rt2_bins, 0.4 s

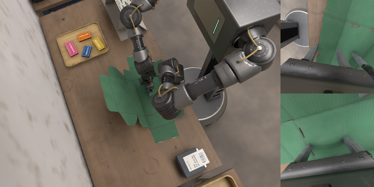R 416 12 15, 6 0 -100, 4 100 0, 104. L 292 94 52, 6 0 -100, 100 -3 6, 60. Base. Camera 557 523 1325, -6 -34 -94, -94 34 -6

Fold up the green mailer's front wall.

0 128 128 128 128 128 128 14 116 129 105 128 132 128 118 128 128 128
